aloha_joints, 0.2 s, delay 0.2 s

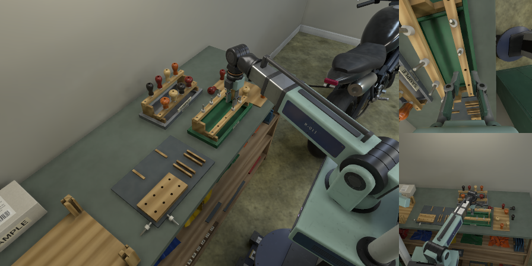R joints 19 96 59 59 1 -96 -100, 594 -186 1013, 1 2 -100, -99 16 0, 24. Torso joints 685. Base. Camera 210 593 1732, 40 -55 -74, -81 -58 -1
[0.336, 1.684, 0.059, 0.059, 0.018, -1.684, -1.741, 0.25, 0.685, 0.000, 0.000, 0.000]

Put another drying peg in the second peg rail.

[0.161, 1.682, 0.034, 0.034, 0.052, -1.667, -1.268, 0.25, 0.685, 0.000, 0.000, 0.000]
